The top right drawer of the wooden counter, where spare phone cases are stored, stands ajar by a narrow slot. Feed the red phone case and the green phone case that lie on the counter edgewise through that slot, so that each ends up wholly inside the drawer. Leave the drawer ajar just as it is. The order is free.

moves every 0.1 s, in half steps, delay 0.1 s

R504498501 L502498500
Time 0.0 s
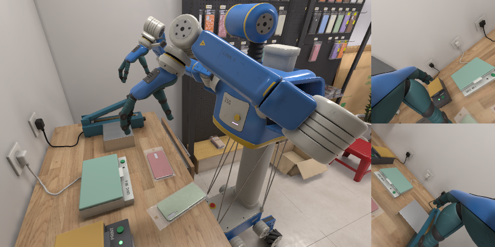C531 R447569461500600500413500450096t515488623i521606624m504606625e473563545 L478565358500600500587500550096t515512623i521394624m504394625e563549325

B498503498
R502496500 B493509493
L506496499 B486519486
B479529479
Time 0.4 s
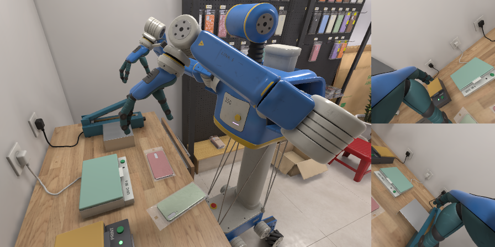C531 R450569463501600500412501452096t515488623i521606624m504606625e479563545 L479565359501600500588499548096t515512623i521394624m504394625e565549324

B472537472
B468543468
B465549464
B463552461
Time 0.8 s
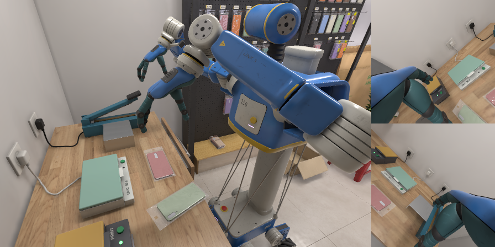C531 R469568465500600500409500459096t515488623i521606624m504606625e499563545 L491565359500600500591500541096t515512623i521394624m504394625e571549319

B461554460
B460554460
B462552461
B465548463
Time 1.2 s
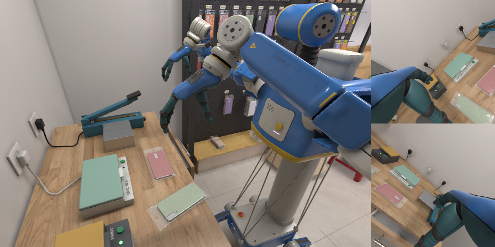C531 R496568465500600500405500470096t515488623i521606624m504606625e535563542 L505565358500600500595500530096t515512623i521394624m504394625e580549309

B469543468
B474535474
B480527480
B487518486
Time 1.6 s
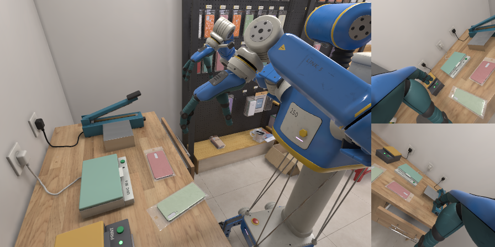C531 R517568463500600500402500479096t515488623i521606624m504606625e564563537 L516565355500600500598500522096t515512623i521394624m504394625e586548300

B494508493
hold
hold
hold
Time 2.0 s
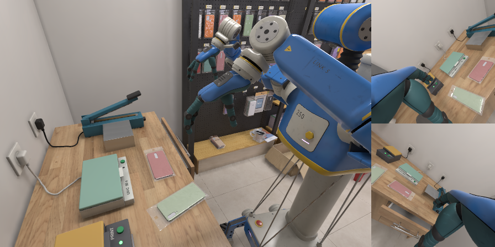C531 R521568463500600500402500480096t515488623i521606624m504606625e572563535 L518565355500600500598500520096t515512623i521394624m504394625e587548298

hold
hold
hold
hold
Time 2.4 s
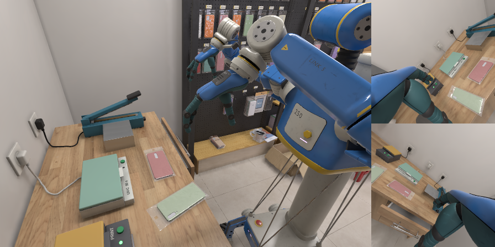C531 R520568464500600500402500480096t515488623i521606624m504606625e572563535 L517565356500600500598500520096t515512623i521394624m504394625e587548298

hold
hold
hold
R494498499498502498500t500503501i500497501m500496500 L495510509t500497501i500503501m500504500
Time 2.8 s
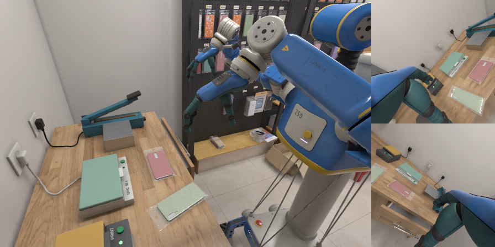C531 R520568464500600500402500480096t515488623i521606624m504606625e572563535 L517565356500600500598500520096t515512623i521394624m504394625e587548298

R484498498496504498500t500512501i500488501m500488500 L484526520500498500500t500496501i500505501m500505500
R470500497492506497500m500488500 L469546535500496500500t500496501
R457500496487508495500t500513500i500488500m500488500 L458558546500494500500t500489503i500506502m500504501
R447500497485510493500t500511500i500490500m500488500 L453568553500492500500t500499500i500499500m500501500
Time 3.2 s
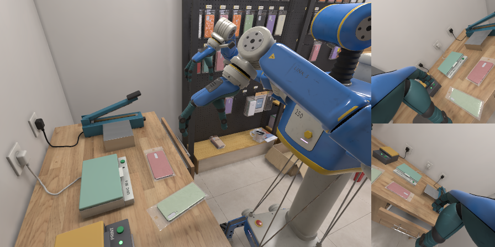C531 R515569463503600495401502484078t515500624i521593625m504594625e569564533 L512573362501600500597500522093t515507625i521400626m504399625e581552302

R441500496483512492500t500512500i500488500m500488500 L451572555500492502500i500499500
R437500494481512492500t500514500i500489500m500488500 L451574557500494502500i500499499
R435500492481512492500t500512500i500489500m500488500 L451574557500494502500
R435500492481514492500t500504500i500498500m500498500 L451574557500494500500
